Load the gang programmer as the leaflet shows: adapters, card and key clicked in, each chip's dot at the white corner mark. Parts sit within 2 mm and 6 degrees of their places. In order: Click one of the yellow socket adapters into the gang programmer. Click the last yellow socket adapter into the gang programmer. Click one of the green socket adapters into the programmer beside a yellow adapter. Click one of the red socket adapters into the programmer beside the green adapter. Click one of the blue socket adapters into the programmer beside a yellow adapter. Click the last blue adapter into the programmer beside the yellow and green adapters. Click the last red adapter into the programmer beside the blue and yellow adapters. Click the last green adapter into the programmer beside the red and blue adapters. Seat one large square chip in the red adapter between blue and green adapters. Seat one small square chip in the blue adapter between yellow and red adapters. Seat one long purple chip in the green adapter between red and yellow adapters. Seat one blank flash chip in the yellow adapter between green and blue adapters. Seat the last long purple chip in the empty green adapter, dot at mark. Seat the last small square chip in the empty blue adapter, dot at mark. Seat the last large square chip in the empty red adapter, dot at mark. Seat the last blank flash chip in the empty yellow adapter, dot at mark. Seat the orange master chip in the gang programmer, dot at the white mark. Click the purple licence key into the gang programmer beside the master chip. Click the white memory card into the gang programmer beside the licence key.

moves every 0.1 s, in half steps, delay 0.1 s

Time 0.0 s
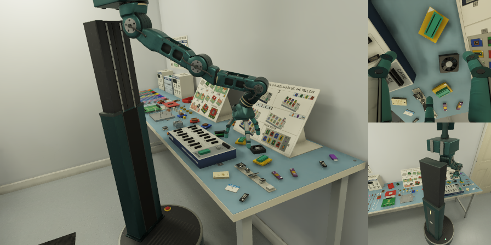C518 R556605500500600500585500448148t500416653i573542653m427542653e515522515

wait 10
Rt500506500i495497500m505497500
Rt500512500i490494500m510494500
R500500500500502500500t500511500i490494500m510494500
R503500501t500509500i491495500m509495500
R503500501499502498500t500506500i491495500m509495500
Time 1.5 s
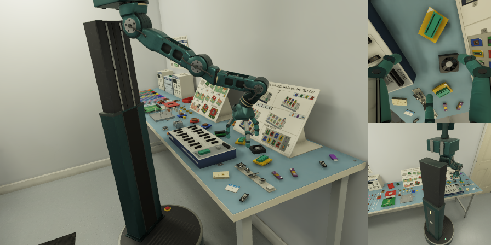C518 R556605500500600500585500447128t500427653i563536653m437536653e515522515

Rt500505500i491495500m509495500
R501504502497506499500t500505500i491495500m509495500
R505502502497510499500t500507500i491495500m509495500
R506504504497510499500t500508500i491495500m509495500
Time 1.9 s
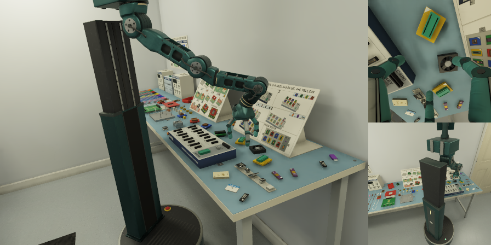C518 R557605501501600499583498444108t500434653i552530653m448530653e514524516

R508502504497510497500t500508500i490494500m510494500
R506502504497510497500t500508500i490494500m510494500
R506504504497510497500t500508499i490494495m510494495
R507504508497514497500t500508500i490494490m510494490
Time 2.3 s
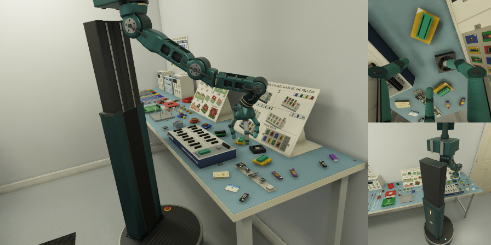C518 R558606501503600496579496438083t500444653i541524653m459524653e513525517

R506504511497518497500t500508500i490494486m510494486
R506502511497520497500t500512495i494496491m506496491
R508502510497518497500t500512491i496498494m504498494
R508504510497518497500t500511487i497499496m503499496
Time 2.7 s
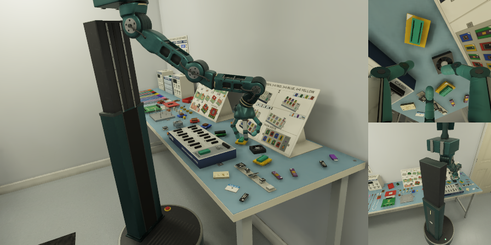C518 R560607503504600493569492428057t500457650i529517640m471517640e511529518

R506504511499520496500t500509490i500500499m500500499
R504502511499520496500t500509498i493496495m507496495
R501502515499520498500t500497504i500500499m500500499
R501500516501520497500t500499500
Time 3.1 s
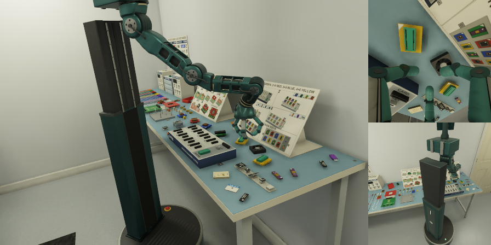C518 R561607506505599491558489419043t500469641i525515636m475515636e509532520

R501502515501518497500t500502496i499499500m501499500
R503502514499518498500t500510494i490494495m510494495
R501502516499520498500t500501496i501500501m499500501
R500500517502520499500t500498498
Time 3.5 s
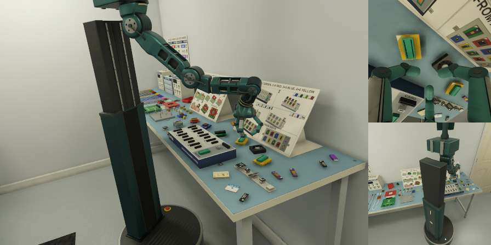C518 R562608509505599490545489411035t500472638i521512634m479512634e506535522

R496500518504518499500
R496502520504518499500
R496502520504520499500
R496500520503520501500
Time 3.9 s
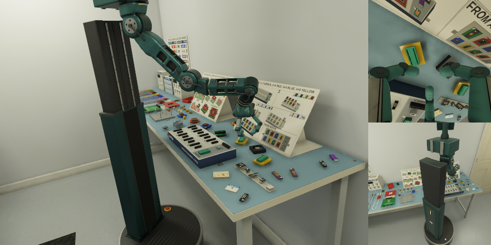C518 R561608514504600491531491405045t500468636i527515637m473515637e503539524

R495500521503518501500
R494502519504516501500
R494504519506516500500
R494504519507514502500
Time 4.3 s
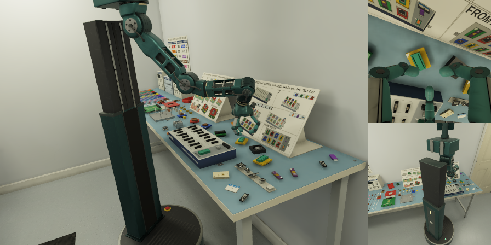C518 R560608518503600494518493402046t500468636i527515637m473515637e500542526

R492504520505514502500
R494504519504516501500
R494506519504514501500
R494506515504510501500
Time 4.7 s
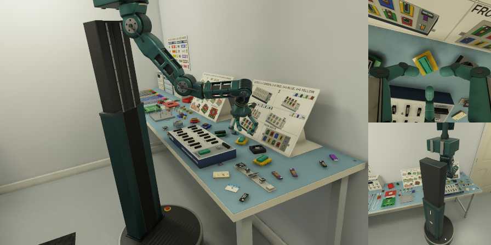C518 R558609523501600498506498400046t500468636i527515637m473515637e497544527

R496510508503506501500
R498512505
R498512505500502500500
R498512505502504499500
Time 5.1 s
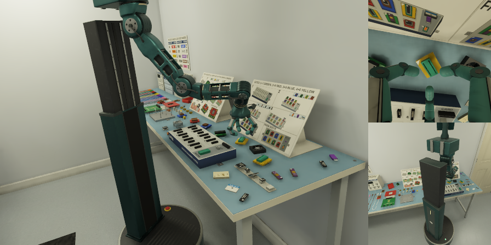C518 R558611525500600499503499400046t500468636i527515637m473515637e496545528

R498510505503504501500
R499508503
R500506500
R500504500
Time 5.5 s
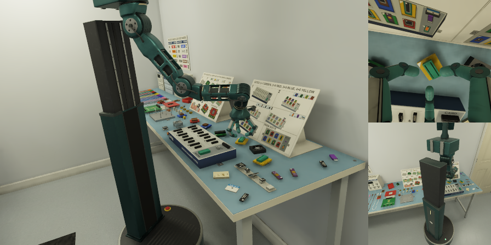C518 R557613526500600500500500400046t500468636i527515637m473515637e496545528

R500504500
R500506500
hold
R500502500
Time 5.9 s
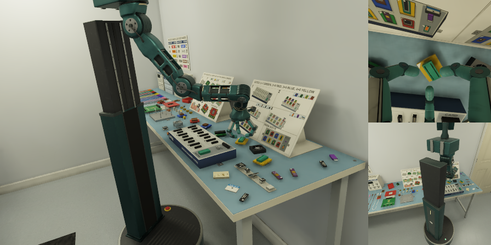C518 R557615526500600500500500400046t500468636i527515637m473515637e496545528

hold
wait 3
R500510500
R498520501
R500522500
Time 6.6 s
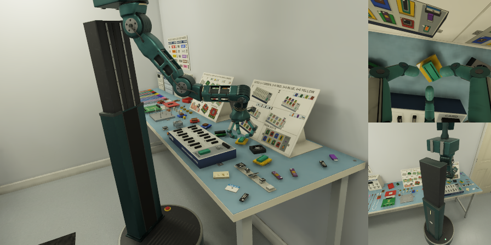C518 R557616526500600500500500400046t500468636i527515637m473515637e496545528

R500520500
R500512500
R500504500
hold
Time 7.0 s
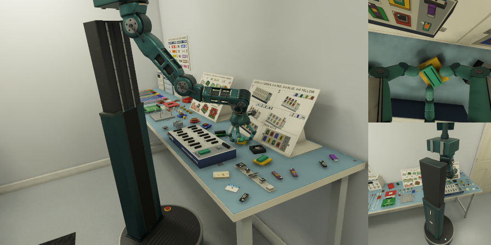C518 R557620526500600500500500400046t500468636i527515637m473515637e497544528

Rt500502500i497499500m503499500
Rt500507500i496497500m504497500
Rt500509500
Rt500505500i496497500m504497500
Rt500503500i496497500m504497500
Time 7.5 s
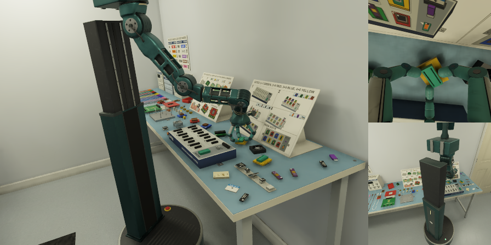C518 R557620526500600500500500400037t500474636i524514637m476514637e497544528

Rt500498500i499499500m501500500
Rt500500499i497498498m503498498
hold
Rt500502499i496498498m504498498
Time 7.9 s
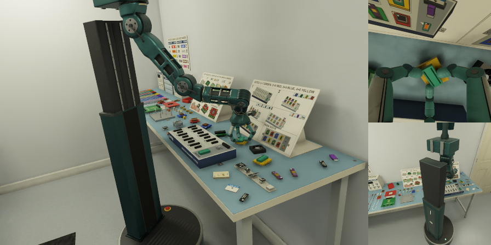C518 R557620526500600500500500400033t500475636i522513637m479512637e497544528

hold
hold
R500494500i496498498
R500484500
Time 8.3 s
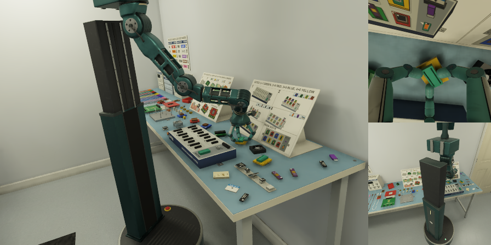C518 R557620526500600500500500400031t500476636i521512636m480512636e497544528

R500468500
R497452497
R487440488500508500500
R473436478498520501500
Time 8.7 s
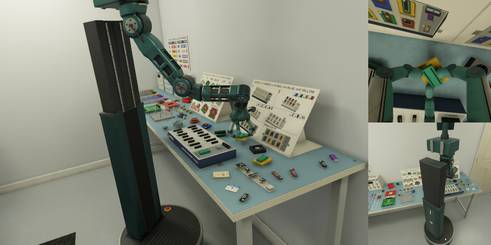C518 R557613525500600500500500400031t500476636i521512636m480512636e495545528

R448450467498530501500
R427468462498538501500
R411482463500546500500
R402490468500550500500
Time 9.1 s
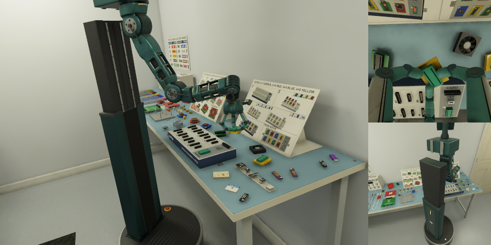C518 R547602519500600499479499402031t500476636i521512636m480512636e483552529

R405498478500548500500
R416504489500542500500
R439512496500530500500
R463518498500518500500
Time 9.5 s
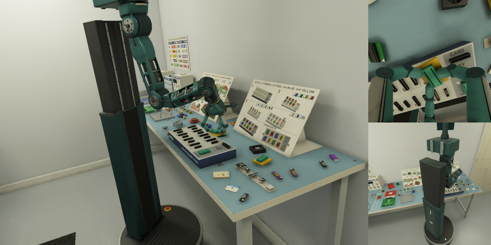C518 R526601514501600500446500416031t500476636i521512636m480512636e463558535

R485518499500510500500
R496516499
R500512500
R500504500
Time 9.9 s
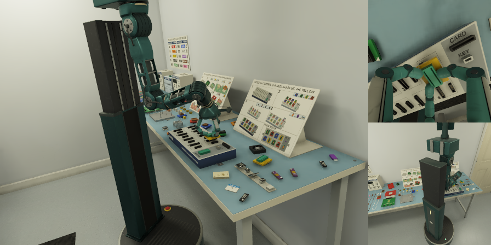C518 R521605514501600500439500421031t500476636i521512636m480512636e457559538

hold
hold
hold
R502502499
hold
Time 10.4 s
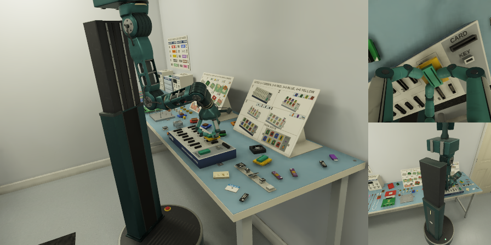C518 R521605514501600500439500421031t500476636i521512636m480512636e457559538

R500504500
R500504500
R498504501
R500504500
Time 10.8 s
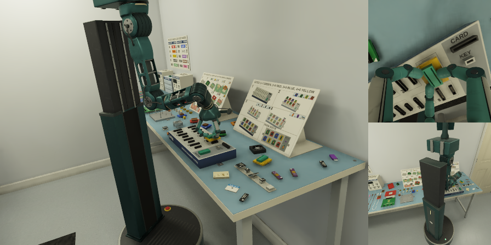C518 R521606514501600500439500421031t500476636i521512636m480512636e457559538

R500506500
R503506501
R501506502
R498508501
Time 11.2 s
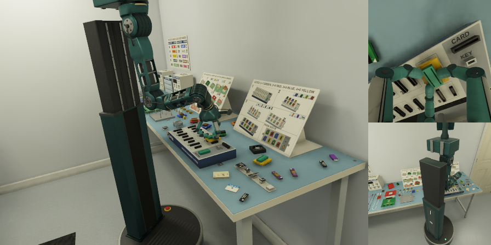C518 R522607514501600500439500421031t500476636i521512636m480512636e457559538

R498512501
R497514499t500501500
R499518498501500502500
R499522498
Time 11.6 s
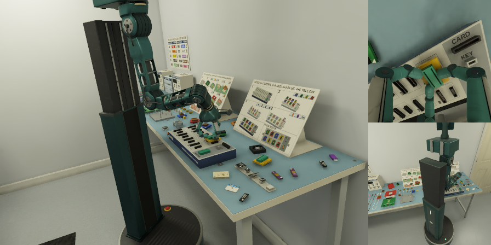C518 R522608514502600499439501421031t500477635i521512635m480511634e457559538

R500524500
R500526500
R500524500
R498526501
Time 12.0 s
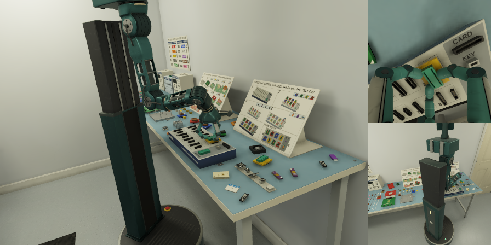C518 R522609514502600500439501421031t500477634i521512634m480511634e457559538

R498528501
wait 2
R497518499
R498508501
R498500501
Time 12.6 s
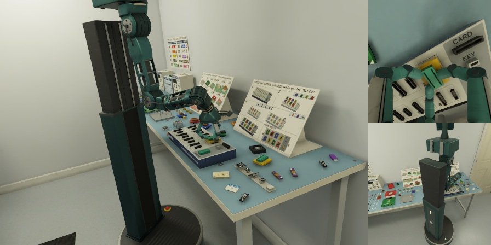C518 R522609514502600500439501421031t500477634i521512634m480511634e457559538

R498492501
R498492501t500499500i498499500m500500501
Rt500496500i501501500m497502500
Rt500494501i503502500m494503501
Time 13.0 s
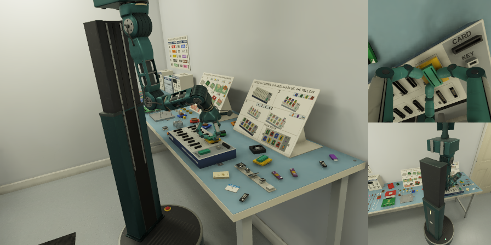C518 R521608514501600500439500421031t500476636i522513636m480511636e457560538

Rt500495501i504502500
hold
hold
hold
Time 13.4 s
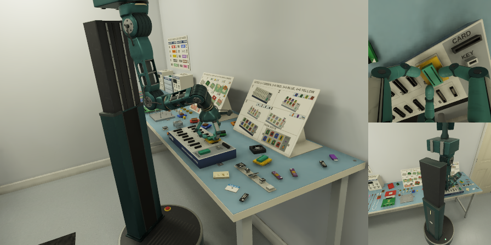C518 R521608514501600500439500421041t500471637i525515637m475514637e457559538

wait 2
R500488500
R503474497500502500500t500498500i501501500m498501500
R520464485500508500500
R540460469501516502500
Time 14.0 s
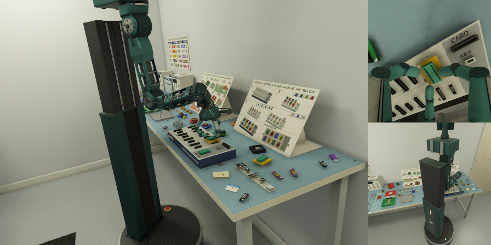C518 R522605514501600500438500421043t500470637i526515637m474515637e458559538

R564466448501528504500
R585476428501536504500
R595480420501540502500
R597478420500542500500
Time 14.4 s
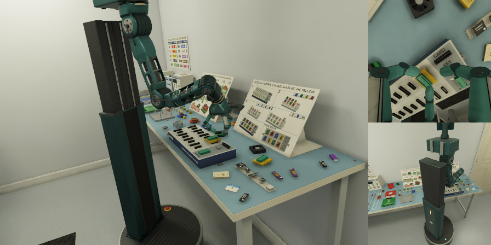C518 R534598503498600501424499435046t500469637i527516637m473516637e470556529

R593476419498542501500
R588472419497542499500
R583470422497540497500
R575468429497536497500
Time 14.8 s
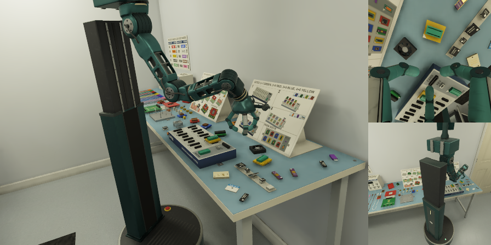C518 R555593485498600502407498462046t500469637i527516637m473516637e488546516

R559472444497528497500
R541480458497520497500
R523488475497512497500
R509494490
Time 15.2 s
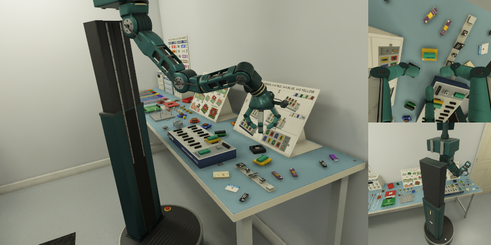C518 R568587472499600501401499484046t500469637i527516637m473516637e498535508

hold
hold
R500506500
R500518500e498518501
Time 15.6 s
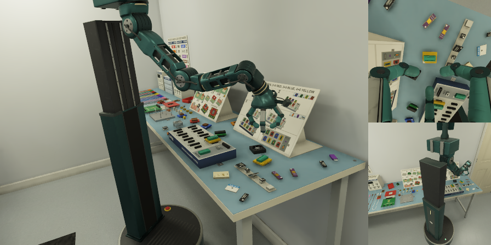C518 R569586470500600500401500485046t500469637i527516637m473516637e499534507

R500532500e500536500
R500546500e500546500
R500552500e500546500
R500552500e498544501
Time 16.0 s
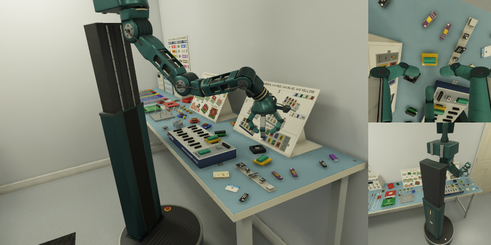C518 R569593470500600500401500485046t500469637i527516637m473516637e499541507

R500546500e500542500
R500540500e500542500
R500532500e500542500
R500516500e500530500
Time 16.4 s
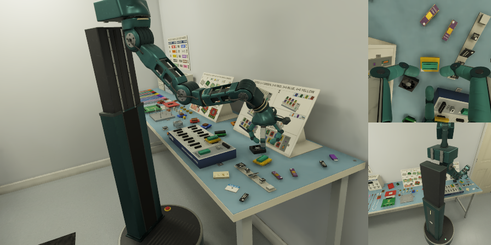C518 R569604470500600500401500485046t500469637i527516637m473516637e499550507

hold
R500498500500502500500
hold
hold
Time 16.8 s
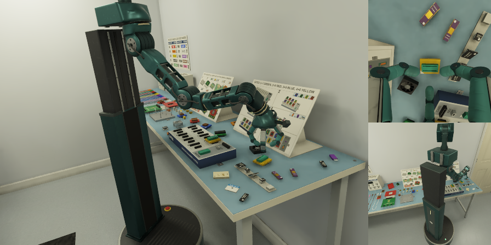C518 R569605470500600500401500486046t500469637i527516637m473516637e499554507

hold
R500502500
R498504501
R498506501
R499512503502502499500
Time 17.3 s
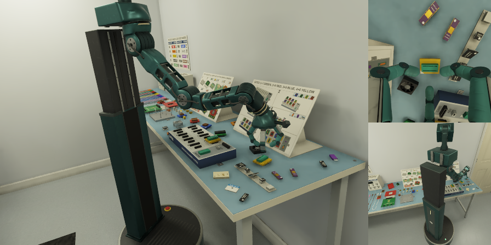C518 R569606470500600500401500486046t500469637i527516637m473516637e499554507

R499520503
R498528501500502500500
R498532501
R498528501
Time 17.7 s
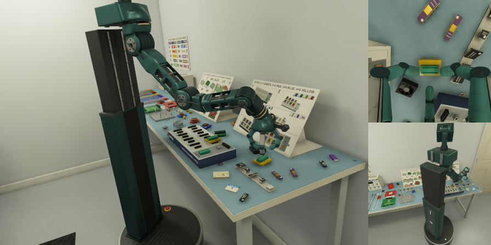C518 R569610471500600500401500487046t500469637i527516637m473516637e498555508

R500522500
R500512500
hold
hold
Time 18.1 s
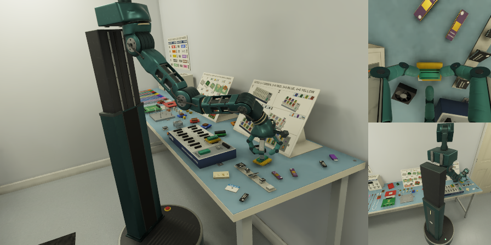C518 R568615471500600500401500488046t500469637i527516637m473516637e498555508

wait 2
R500510500
R500520500
R502522499
R502520499
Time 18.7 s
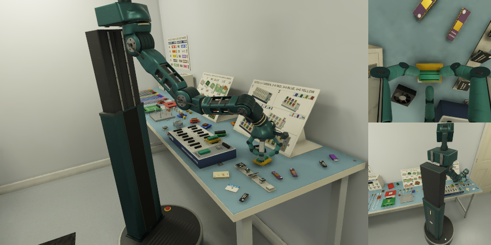C518 R568617471500600500401500487046t500469637i527516637m473516637e498555508

R500512500
R500504500
hold
Rt500501500i497498500m503498500
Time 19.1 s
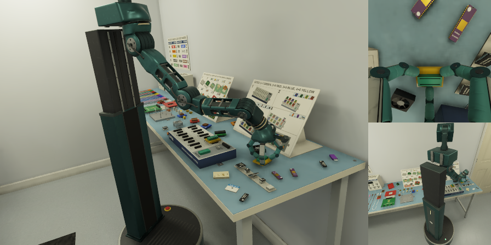C518 R569620471500600500401500487046t500469637i527516637m473516637e498555508

Rt500507500i495497500m505497500
Rt500509500
Rt500505500i495497500m505497500
Rt500503500i496497500m504497500
Rt500498499i499499499m502499499
